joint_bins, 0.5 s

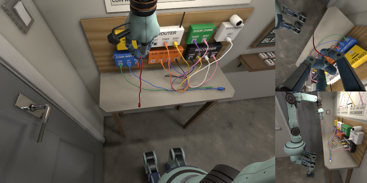R joints -25 -6 94 -7 77 22, 370 149 1110, 8 1 -100, 99 7 8, 12, tips 0 28 102, 6 3 146, -6 3 145. Torso joints 159. Base. Head -8 57. Camera 50 201 1396, 54 -7 -84, -13 -99 0

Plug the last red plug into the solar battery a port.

135 130 126 132 127 97 14 128 127 126 128 128 128 128 128 128 128 128 128 128 128 128
